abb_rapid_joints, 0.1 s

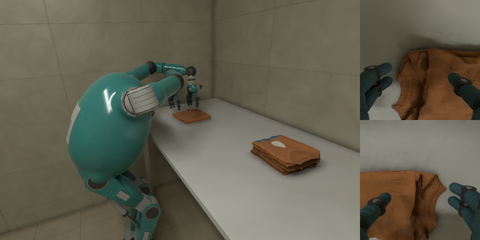R joints 129 -11 -71 42 85 -95 -14, 420 262 67, 9 -8 -99, -7 99 -8, 88, tips 0 -53 145, 12 52 147, -12 51 147. L joints 114 75 -85 92 -76 79 -45, 562 262 65, 1 -8 -100, 6 -99 8, 85, tips 0 52 145, 12 -50 147, -12 -51 147. Torso joints 374. Base. Camera -101 -1062 490, 36 87 -34, 92 -40 -5
T_ROB_R: MoveAbsJ [129.3,-11.4,-71.2,42.4,85.4,-95.2,-13.6], vmax, fine, tool0;
T_ROB_R: g_MoveTo 88.1;
T_ROB_R: Set_thumb [0.0,-53.3,145.5];
T_ROB_R: Set_index [11.5,52.2,146.9];
T_ROB_R: Set_middle [-11.5,51.5,146.9];
T_ROB_L: MoveAbsJ [114.3,74.9,-85.3,91.9,-76.3,79.5,-45.4], vmax, fine, tool0;
T_ROB_L: g_MoveTo 85.4;
T_ROB_L: Set_thumb [0.0,52.0,145.2];
T_ROB_L: Set_index [11.5,-50.5,146.6];
T_ROB_L: Set_middle [-11.5,-50.6,146.6];
Set_torso [374.0];
Set_base [0.0,0.0,0.0];

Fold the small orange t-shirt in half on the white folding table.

T_ROB_R: MoveAbsJ [128.6,-11.5,-71.6,43.2,84.6,-94.2,-12.7], vmax, fine, tool0;
T_ROB_R: g_MoveTo 91.1;
T_ROB_R: Set_thumb [0.0,-55.1,145.4];
T_ROB_R: Set_index [11.5,53.9,146.9];
T_ROB_R: Set_middle [-11.5,53.2,146.9];
T_ROB_L: MoveAbsJ [113.7,74.8,-85.5,91.8,-76.6,78.8,-45.6], vmax, fine, tool0;
T_ROB_L: g_MoveTo 86.9;
T_ROB_L: Set_thumb [0.0,51.8,145.1];
T_ROB_L: Set_index [11.5,-51.7,146.6];
T_ROB_L: Set_middle [-11.5,-50.7,146.5];
